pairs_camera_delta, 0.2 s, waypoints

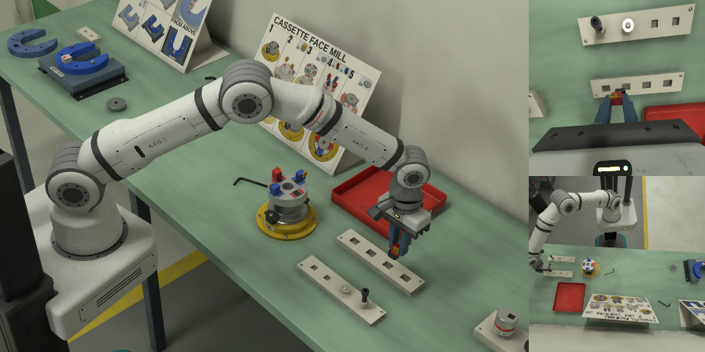R 295 155 1642, 1 78 63, -65 -47 59, 19. Camera 1255, 1 -77 -64

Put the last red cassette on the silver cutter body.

position x=-43 y=-35 z=+12 rotation rx=+0.0 ry=-0.2 rz=+0.2 grip=-19
